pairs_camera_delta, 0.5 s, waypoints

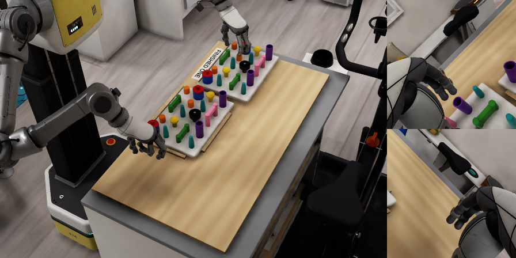R -141 68 1577, 5 69 72, 96 16 -21, 60, tips 12 13 134, 25 89 136, 7 89 136, -11 44 71. L 150 -303 1912, 5 70 72, -70 -49 52, 60, tips 12 -13 134, 26 -88 135, 6 -89 135, -11 -43 71. Base. Camera 2190, -5 -69 -72

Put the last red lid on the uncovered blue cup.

R: position x=+0 y=+0 z=+0 grip=+1 thumb thumb_x=+0 thumb_y=+1 thumb_z=+0 index index_x=+0 index_y=+0 index_z=+0 middle middle_x=+0 middle_y=-1 middle_z=+0 ring ring_x=+0 ring_y=+0 ring_z=+0 | L: position x=+19 y=-28 z=+26 rotation rx=+0.4 ry=-0.4 rz=-0.4 grip=+1 thumb thumb_x=+0 thumb_y=+0 thumb_z=+0 index index_x=+0 index_y=+0 index_z=+0 middle middle_x=+0 middle_y=+0 middle_z=+0 ring ring_x=+0 ring_y=+0 ring_z=+0 | base forward=+0 left=-1 turn_left=+0.0
